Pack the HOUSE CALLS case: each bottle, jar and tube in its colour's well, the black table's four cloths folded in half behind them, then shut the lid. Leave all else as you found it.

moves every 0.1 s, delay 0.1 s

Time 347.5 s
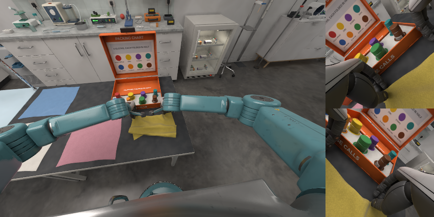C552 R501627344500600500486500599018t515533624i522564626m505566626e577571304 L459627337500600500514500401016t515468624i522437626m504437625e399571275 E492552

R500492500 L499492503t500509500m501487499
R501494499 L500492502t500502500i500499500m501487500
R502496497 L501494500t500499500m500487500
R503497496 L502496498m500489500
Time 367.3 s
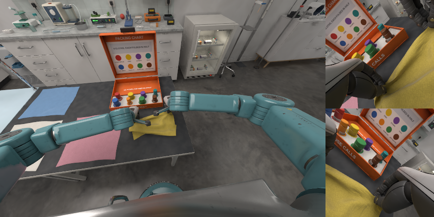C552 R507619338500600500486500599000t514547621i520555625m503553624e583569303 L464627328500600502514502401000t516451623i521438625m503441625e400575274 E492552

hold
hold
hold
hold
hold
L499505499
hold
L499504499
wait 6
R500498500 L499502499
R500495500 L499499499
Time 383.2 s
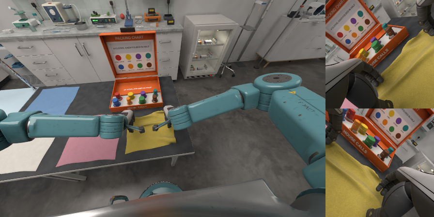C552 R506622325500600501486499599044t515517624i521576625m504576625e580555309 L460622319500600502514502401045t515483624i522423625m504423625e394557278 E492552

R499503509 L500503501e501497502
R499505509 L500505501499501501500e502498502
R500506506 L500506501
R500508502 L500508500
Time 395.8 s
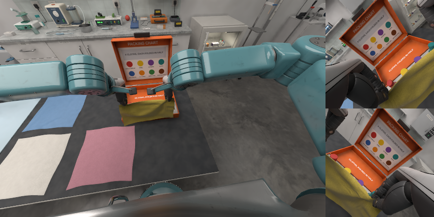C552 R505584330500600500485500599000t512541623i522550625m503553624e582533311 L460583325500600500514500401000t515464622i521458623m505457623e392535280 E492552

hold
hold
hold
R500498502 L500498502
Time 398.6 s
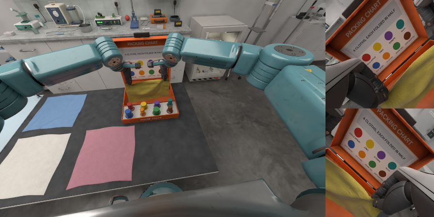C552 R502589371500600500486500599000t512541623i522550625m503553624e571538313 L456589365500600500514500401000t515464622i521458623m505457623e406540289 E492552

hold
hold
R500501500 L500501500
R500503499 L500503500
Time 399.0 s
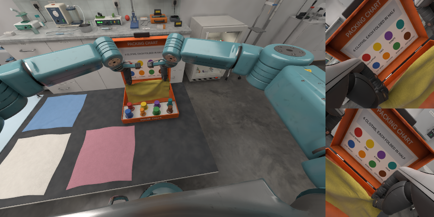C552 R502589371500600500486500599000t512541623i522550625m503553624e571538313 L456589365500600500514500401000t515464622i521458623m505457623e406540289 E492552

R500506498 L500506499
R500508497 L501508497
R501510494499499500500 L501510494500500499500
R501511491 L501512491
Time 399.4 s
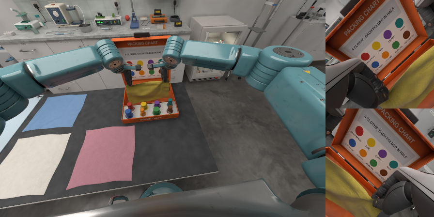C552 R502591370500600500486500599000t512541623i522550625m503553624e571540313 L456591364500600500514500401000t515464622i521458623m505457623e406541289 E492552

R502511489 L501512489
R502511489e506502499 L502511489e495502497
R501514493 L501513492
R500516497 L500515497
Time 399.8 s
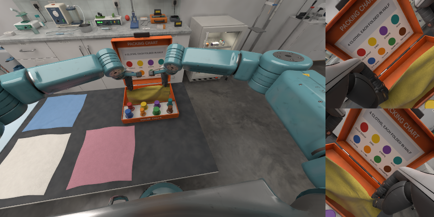C552 R502596366500600499485501599000t512541623i522550625m503553624e573542313 L457596360501600500514500401000t515464622i521458623m505457623e404543288 E492552

R500516499 L500517500500500500500
R500513502501500500500 L500513502501500500500
R499510507502500501500 L499510507502500501500
R498507512503500501500 L498507512503500501500
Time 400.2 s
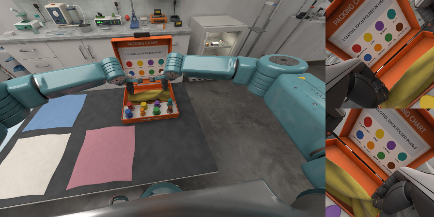C552 R502602366500600500485500599000t512541623i522550625m503553624e573545312 L457602359500600501514501401000t515464622i521458623m505457623e404546287 E492552

R498506516503500500500 L498506516503500500500
R497506517503500500500 L498506517503500500500
R498507517504500501500 L498506517504500500500
R498507515504500501500 L498507515504500501500
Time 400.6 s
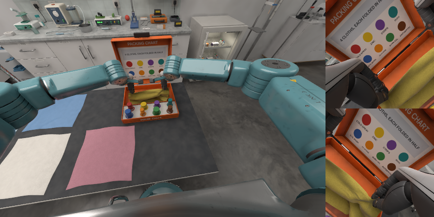C552 R501605372500600504485496599000t512541623i521549625m503553624e570547312 L456605366500600504514504401000t515464622i521457623m505457623e407548289 E492552

R498508513504500501500 L498508514504500501500t504476490
R498509513504500500500e492503500 L498509513504500500500
R498510513504500500500 L498510513504500500500
R498509513504500501500 L498509513504500501500
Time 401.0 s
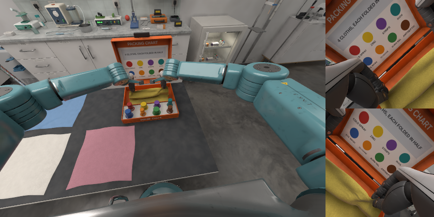C552 R501609378499600509485491598000t512541623i521549625m503552624e567549313 L455609372499600510514510401000t514464622i521457623m505457623e410551289 E492552

R498510512504501501500 L498510512504500501500e507504503
R498509513504500501500 L499510512504500500500
R498511512505500501500 L498510512505500500500
R499511512505500501500 L498511512505500501500
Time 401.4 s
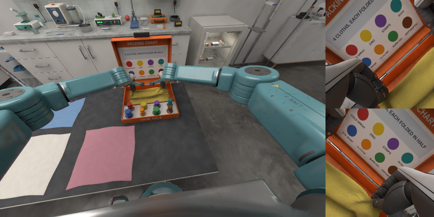C552 R500613384498599515486485598000t512541623i521549625m503552624e564552312 L454613378498599515514515402000t514463622i521457623m505457623e413553290 E492552

R498512510505500500500 L499512510505500501500
R499512510505500500500 L499512510505500501500
R498511508504500501500 L499511508504500500500
R499509505503500501500 L499509505503500500500
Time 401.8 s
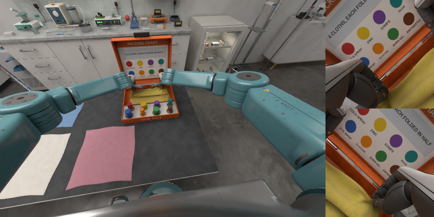C552 R499617389497598521486478597000t512541623i521549625m503552624e560556311 L454617382497597522514522403000t514463622i521457623m505457623e417557291 E492552

R500506503503500501500 L499507503503500500500
R500504502 L500505502
hold
hold
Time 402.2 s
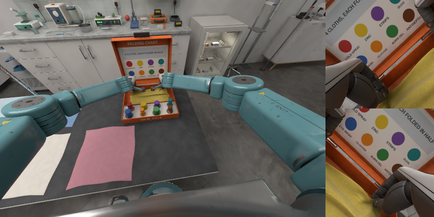C552 R499620391496597525486475596000t512541623i521549625m503552624e559559311 L453621384497597526514526404000t514463622i521457623m505457623e418559290 E492552

hold
R500499499 L500498499
R500497499 L499496499499500500500
R501492498498501499500 L499492498498500500500
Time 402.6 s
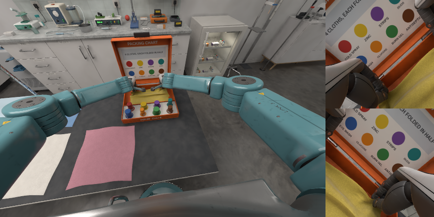C552 R499620390496597525486475596000t512541623i521549625m503552624e559559311 L454620384497597526514526404000t514463622i521457623m505457623e418559290 E492552

R501489496497501499500 L500489496497500500500
R501485493496500499500e506486503 L500485493496499500500
R502483492495500499500 L500483491495500500500
R502482491495500499500 L501482490495500500500
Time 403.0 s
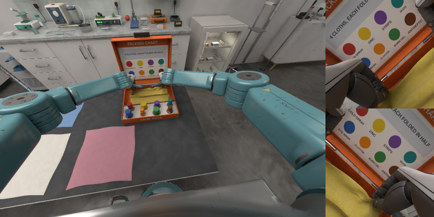C552 R499615388497598521486479597000t512541623i521549625m503552624e561555312 L453615382497598521514521403000t514463622i521457623m505457623e416557291 E492552

R502483489495500499500 L501483489495500500500
R502483489496500499500 L502483488495500500500e492485500
R501483488496500499500 L502483487495500499500
R502484486496500500500 L502484487495500499500
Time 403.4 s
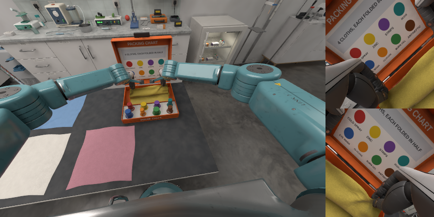C552 R500608383498599515486485598000t512541623i521549625m503552624e564550313 L454608377497599514514515402000t514463622i521457623m505457623e412551290 E492552

R502484485495500500500 L502484486496500499500
R502485485495500499500 L502485485496500500500
R502486485496500499500 L502487485495500500500t504477490m500505497
R502488484496500499500 L503488485496500500500i498513492m500501498
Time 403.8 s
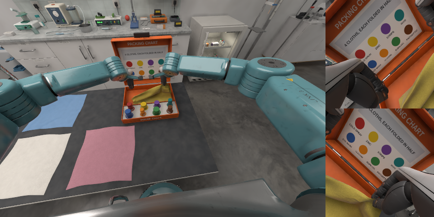C552 R501602377499600508486492599000t512541623i521549625m503552624e568546313 L455602370498600508514508401000t514463622i521456623m505459622e409547290 E492552

R503489484496501499500e507489500 L503488484496500499500
R502489483496500500500 L502490482496500499500
R502491481497500500500 L502490481497500500500t503482492i498512493m499501498
R503493481497500499500 L503492481497500500500t502490495i499507496m499499499e493492497
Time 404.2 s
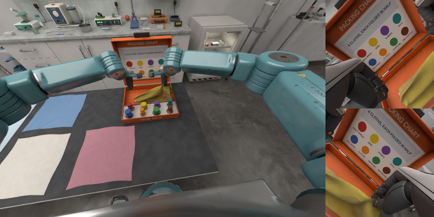C552 R502597369500600503486497599000t512541623i521549625m503552624e572542313 L456597363499600503514503401000t515461622i521455624m505456622e405544288 E492552

R503495480497500499500 L504495480497500500500t501498498i500502499m499497501e493493497
R503498478 L503499478t500506501i500497501m499495503e491497495
R503501477 L503501477t500507502i500496502m499495503e491500495
R503504482 L503504482i500497501
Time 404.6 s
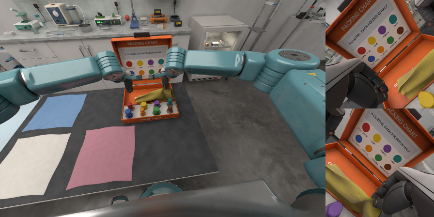C552 R503595360500600501486499599000t512541623i521549625m503552624e576541312 L458595354499600501514501401000t514464622i522452624m504452624e402542287 E492552

R502507488499500500500 L502507488t500500502i500497501m500498501
R501511494 L501511494t500498501
R500513497 L500513497t500497501
R500511499 L500511499t500496500
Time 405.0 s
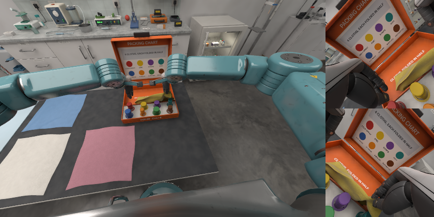C552 R504599356500600500486500599000t512541623i521549625m503552624e578542311 L458598349499600500514500401002t514466624i522449626m504450625e400543285 E492552

R500507500 L500507500t500495500
Lt500495500i500501500
Lt501495500
Lt501495500
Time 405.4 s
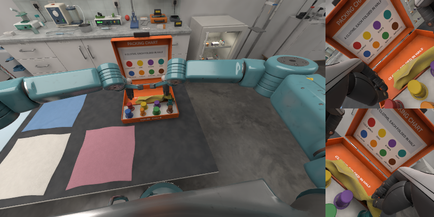C552 R504601356500600500486500599000t512541623i521549625m503552624e578544311 L458601349499600500514500401000t515461624i522449626m504449625e400545285 E492552

Lt501490496i499508497m501504498
Lt502485494i498511495m501505497
L500501501t501493496i499505497m500499498
L501502503499500499500t501507500i500491500m500493500
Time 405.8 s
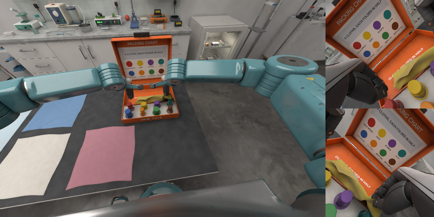C552 R504601356500600500486500599000t512541623i521549625m503552624e578544311 L458601349499600500514500401000t514457623i521450625m504451624e400545285 E492552

L502503506498500499500t501517501i500488500m500481503
L503503509498500499500i501485501m500485502
L504504513497500499500i500489500m500489500
L504506516497500499500i500494500
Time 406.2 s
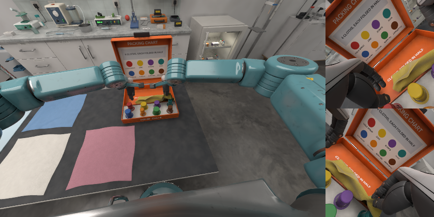C552 R504601356500600500486500599000t512541623i521549625m503552624e578544311 L459602352500600497514497401022t515472624i522436626m504434626e402545286 E492552

L505506517497500499500
L505507516496500499500
L505508514496500500500
L504510512497500500500
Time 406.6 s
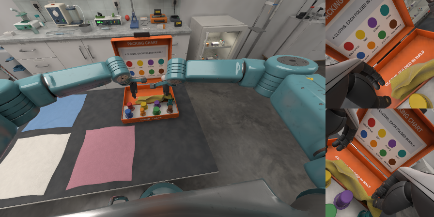C552 R504601356500600500486500599000t512541623i521549625m503552624e578544311 L461605359502600491514491401027t515474624i521433625m504432625e408547289 E492552

L503512509
L502514505e507504502
L502517503
L502517502
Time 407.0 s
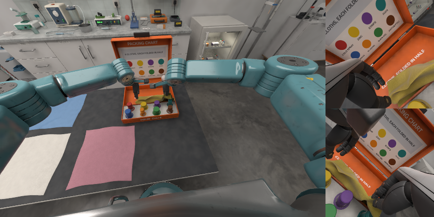C552 R504601356500600500486500599000t512541623i521549625m503552624e578544311 L462611362502599489514489402027t515474624i521433625m504432625e413549291 E492552

R500501500 L502515501
L501512501
L500508501
L500504500
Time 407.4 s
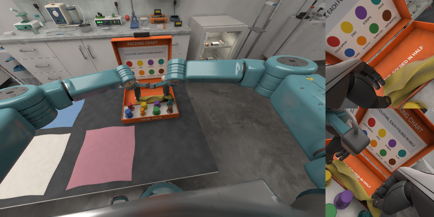C552 R504601356500600500486500599000t512541623i521549625m503552624e578544311 L463617362502599489514489402027t515474624i521433625m504432625e415552291 E492552

L501502500
hold
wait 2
L500501500
L500503500
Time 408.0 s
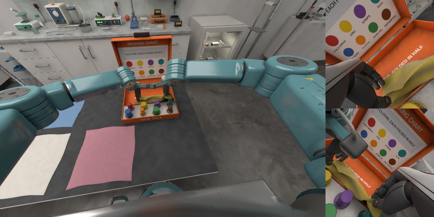C552 R504601356500600500486500599000t512541623i521549625m503552624e578544311 L463617362502599489514489402027t515474624i521433625m504432625e415553291 E492552

L501505500
L501506499
L501506499
L501506500
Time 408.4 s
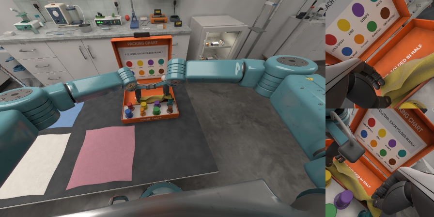C552 R504601356500600500486500599000t512541623i521549625m503552624e578544311 L464619362502599489514489402027t515474624i521433625m504432625e416554291 E492552

L501506500
L501506500
L501506500
L501504500
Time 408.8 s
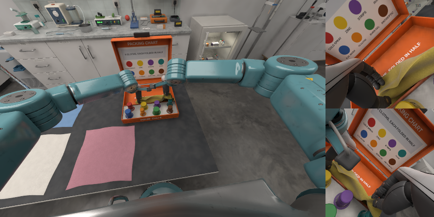C552 R504601356500600500486500599000t512541623i521549625m503552624e578544311 L464622362502599489514489402027t515474624i521433625m504432625e417555291 E492552

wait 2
Lt500498500i500501500m500501500
Lt500495500i500505500m500505500
hold
Lt500496500i500505500m500505500
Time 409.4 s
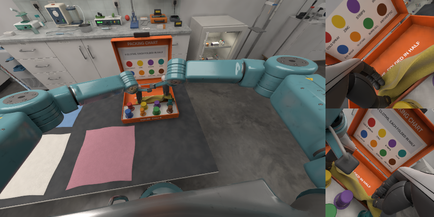C552 R504601356500600500486500599000t512541623i521549625m503552624e578544311 L464623362502599489514489402024t515472624i521434625m504433625e417556291 E492552

Lt500496500i500505500m500505500
Li500505500m500505500
Lt500496500i500505500m500505500
Lt500496500i500505500m500505500
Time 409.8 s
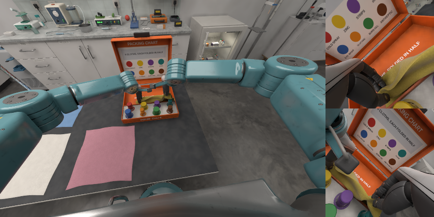C552 R504601356500600500486500599000t512541623i521549625m503552624e578544311 L464623362502599489514489402012t515467624i521440626m504440625e417556291 E492552

Lt500496500i500505500m500505500
Lt500496500i500506500m500505500
Lt499496500i500506500m500505500
Lt499495500i500507499m500505500
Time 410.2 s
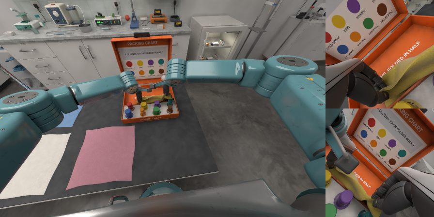C552 R504601356500600500486500599000t512541623i521549625m503552624e578544311 L464623362502599489514489402002t516463624i521446626m504446625e417556291 E492552

Lt499494500m500506500
Lt500494498i499506498m500503499
Lt501480493i498513495m501507496
Lt503469486i497521490m501511493
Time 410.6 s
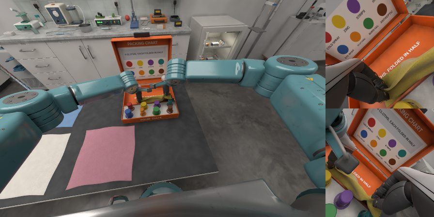C552 R504601356500600500486500599000t512541623i521549625m503552624e578544311 L464623362502599489514489402000t515464626i522449626m504448627e417556291 E492552

Lt504464483i496523488m501513493
hold
hold
hold
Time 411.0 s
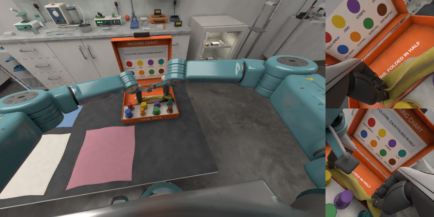C552 R504601356500600500486500599000t512541623i521549625m503552624e578544311 L464623362502599489514489402000t515464626i522450626m504450626e417556291 E492552

Lt504464483
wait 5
R500499501 L500499500
R500499502 L499497500
R499498504 L498493500501500500500
R499496506 L498489500502500500500
R499495508 L497486500502500500500
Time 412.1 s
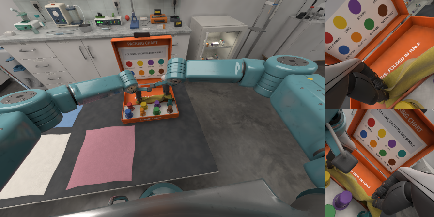C552 R504601356500600500486500599000t512541623i521549625m503552624e578544311 L464621362502599490514490402000t516464626i522450626m504450626e416555291 E492552

R499494509 L497483499502500500500e492489500
R499494509 L495481499502500501500
R499493508e497493501 L495481499502500501500
R499493508 L495481499502500500500
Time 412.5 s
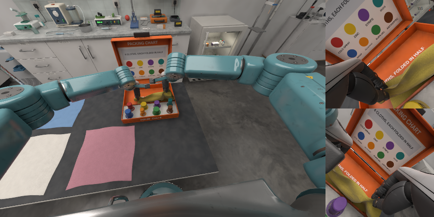C552 R503598360500600500486500599000t512541623i521549625m503552624e576543312 L462614362501600493514493401000t516464626i522450626m504450626e413551291 E492552

R499494507 L494482498503500500500
R498494506 L494482498
R498493505 L494482498502500501500
R498493505 L495482498502500501500
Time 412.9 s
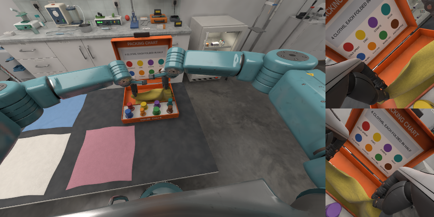C552 R503596363500600500486500599000t512541623i521549625m503552624e575541312 L460607362501600497514497401000t516464626i522450626m504450626e409548290 E492552

R499493505 L496481498502500500500
R499493504 L497481499
R499492504 L498482499
R499492504 L498481499e497488499
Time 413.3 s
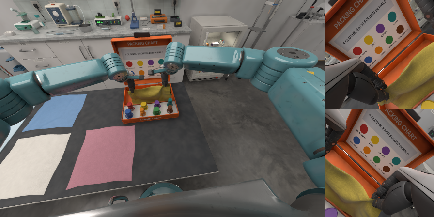C552 R502593365500600500486500599000t512541623i521549625m503552624e574540313 L458599361500600500514500401000t516464626i522450626m504450626e406544289 E492552

R499492503 L498481499e497487499
R500493501 L499484499
R500495501 L500488499
R500497502 L500492500
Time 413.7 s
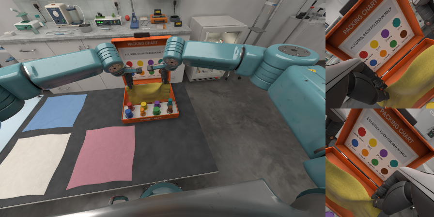C552 R502590366500600500486500599000t512541623i521549625m503552624e573538313 L457591361500600500514500401000t516464626i522450626m504450626e405540288 E492552

R500498501 L499495500
L499497500
R500499500 L500499500
hold
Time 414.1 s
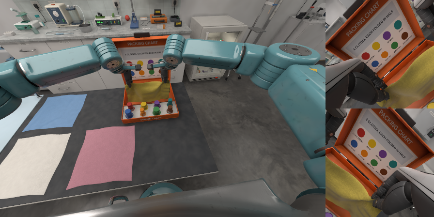C552 R502589367500600500486500599000t512541623i521549625m503552624e573538313 L457589360500600499514499401000t516464626i522450626m504450626e404539288 E492552

hold
R500501499 L500502499501500500500
R500503498 L500503498
R501506497 L500506497
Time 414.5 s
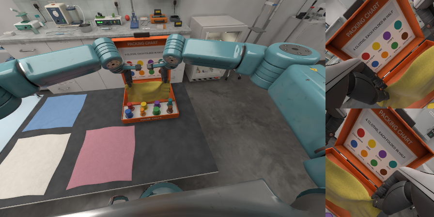C552 R502589367500600500486500599000t512541623i521549625m503552624e573538313 L457589360500600500514500401000t516464626i522450626m504450626e404539288 E492552

R501508496 L501508495
R501511492500499501500 L501510492
R501512489 L501511489
R502512488 L501512488
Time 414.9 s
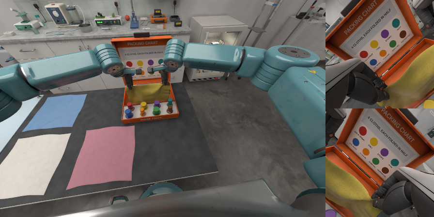C552 R502592364500600500486500599000t512541623i521549625m503552624e574539312 L458592358500600500514500401000t516464626i522450626m504450626e403541287 E492552

R501511489 L502512489
R501514492 L501514493
R501517497e500505500 L500516497
R500516501 L500516501500500501500
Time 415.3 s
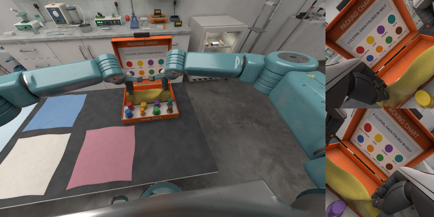C552 R503597360499600500485500599000t512541623i521549625m503552624e576542312 L458597354500600501514500401000t516464626i522450626m504450626e402544286 E492552

R499512504 L500513504
R499509509501500500500 L499509509501500500500e504501502
R498507514 L498506514
R497506517501500500500 L497505518502500500500
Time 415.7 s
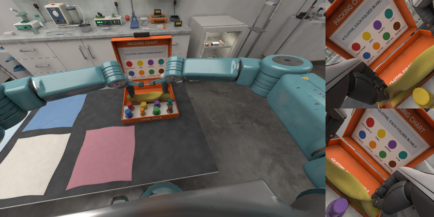C552 R502603362499600501485499599000t512541623i521549625m503552624e575544312 L458603356500600501514501401000t516464626i522450626m504450626e403546287 E492552

R497506518502500500500 L497507518
R498506517503500500500 L498507517503500500500
R497507516503500501500 L498506516504500501500
R498507515504500501500 L498506515504500501500
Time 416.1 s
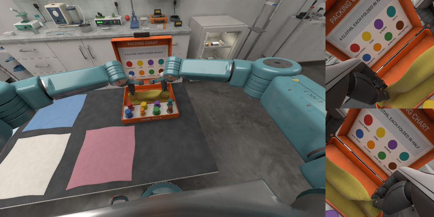C552 R501605369500600503485497599000t512541623i521549625m503552624e571546312 L457605363500600503514503401000t516464626i522450626m504450626e406547288 E492552

R498507515504500501500 L498507515503500500500
R498507515504500501500 L498507515504500500500
R498508514504500500500 L498507514504500501500
R498508514504500500500 L498508513504500501500
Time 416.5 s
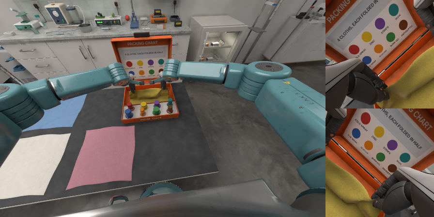C552 R500608376498600508485492599000t512541623i521549625m503552624e568549312 L456608370499600508514508401000t516464626i522450626m504450626e409550289 E492552

R497508513504500501500 L498509514505500500500
R498509513505500501500 L498510514505500500500
R498510513505500501500e492505500 L498510513505500501500
R498511513505501501500 L498511512505500501500
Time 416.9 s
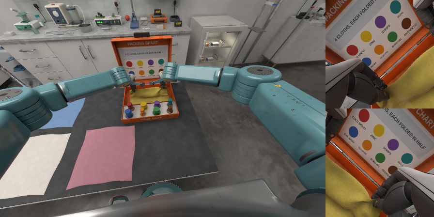C552 R499612382498599514485486598000t512541623i521549625m503552624e565552312 L455612376498599514514515402000t516464626i522450626m504450626e412553290 E492552

R498510513505500501500 L498510512505500501500
R498512511505500501500 L499511512505500501500e509506501
R499513511505500500500 L499512511505500500500e509506501
R499511509504500500500 L499512509504500500500t504463483
